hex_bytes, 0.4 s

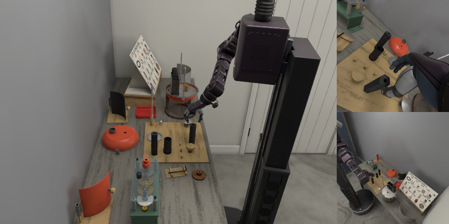R 151 817 1249, 0 100 -1, -100 0 2, 46, tips 13 10 104, 20 69 106, 5 68 105, -8 34 56, -18 33 50. Base. Camera 983, 1 52 85, 100 -3 0

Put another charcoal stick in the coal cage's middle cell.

7FC8008508008008006D1800800800800800800800800800800800800800800800800800800
